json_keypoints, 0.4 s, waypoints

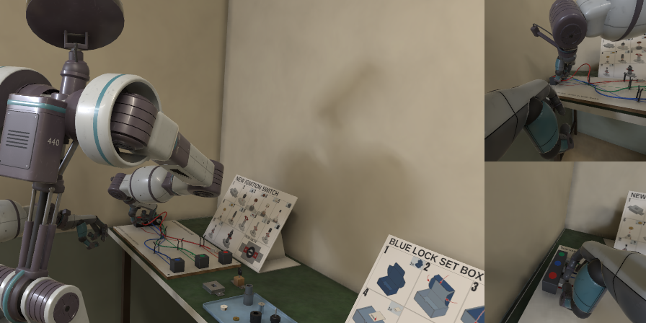R 708 231 839, 26 28 -92, 82 -57 5, 0, tips 22 44 134, 29 71 137, 9 56 78. L 467 249 810, 27 -50 -82, -96 -10 -26, 10, tips 24 -37 134, 26 -79 136, 9 -54 93. Base. Camera -975 -980 1481, 90 41 -17, 42 -91 6
{"right": {"points": [677.1, 197.3, 949.5, 700.1, 237.2, 838.3, 716.5, 225.7, 839.3], "thumb": [22.3, 43.7, 133.8], "index": [28.7, 71.2, 137.4], "middle": [8.7, 56.4, 78.3]}, "left": {"points": [434.6, 308.9, 908.5, 452.9, 247.2, 806.1, 481.4, 250.2, 813.7], "thumb": [24.1, -36.7, 133.7], "index": [26.3, -79.4, 135.5], "middle": [8.6, -54.3, 93.1]}, "base": [0.0, 0.0, 0.000]}

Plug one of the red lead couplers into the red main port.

{"right": {"points": [675.0, 196.4, 950.0, 697.5, 236.5, 838.7, 714.7, 224.5, 839.8], "thumb": [22.4, 42.6, 133.8], "index": [28.8, 72.2, 137.4], "middle": [8.7, 56.4, 78.0]}, "left": {"points": [434.3, 307.9, 909.8, 452.9, 247.1, 807.0, 481.3, 249.9, 814.7], "thumb": [23.5, -36.8, 133.2], "index": [26.4, -78.7, 134.6], "middle": [8.5, -54.4, 93.5]}, "base": [-0.1, -0.1, -0.001]}
